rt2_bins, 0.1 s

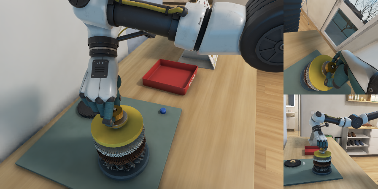R 574 -354 952, 0 0 -100, 7 100 0, 20, tips 17 22 107, 17 70 108, 7 45 63, -10 42 56, -22 42 51. Base. Camera 484 -57 1250, 6 -78 -62, -100 -2 -6

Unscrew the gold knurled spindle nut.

0 128 128 128 127 128 126 199 128 125 128 128 131 128 128 128 128 128 128 128 128 128 128 128 128 128
